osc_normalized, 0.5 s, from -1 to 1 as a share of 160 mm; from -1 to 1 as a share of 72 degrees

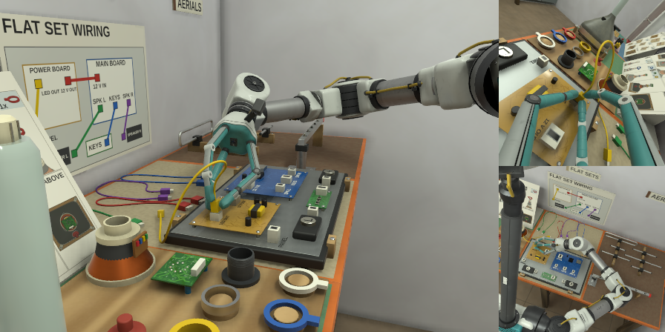R 574 114 801, -11 87 -49, 97 19 12, 10, tips 0 -14 201, 9 5 201, -9 6 202. Base. Camera 321 669 1042, 32 -90 -29, -94 -33 1

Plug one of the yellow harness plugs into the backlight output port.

[-0.004, -0.004, -0.009, 0.000, 0.000, 0.000, 1.00, 0.000, 0.000, 0.000, -0.036, 0.001, -0.021, -0.008, 0.001, 0.002, 0.000, 0.000, 0.000]
